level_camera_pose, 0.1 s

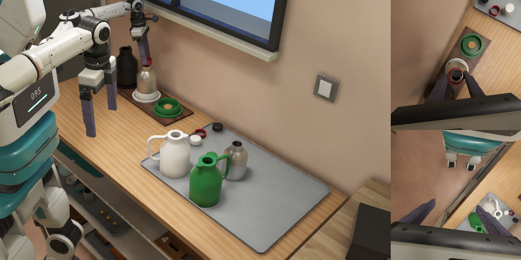R -224 672 984, 0 100 0, 25 0 97, 128. L -184 896 1820, 18 98 -3, -15 -1 -99, 51. Base. Camera 1107, 3 58 82, 100 -5 0
R444668496500600500525500597128 L454724705518598497485499401051 B500500500

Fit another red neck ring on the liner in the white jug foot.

L454724705518598497486500401042
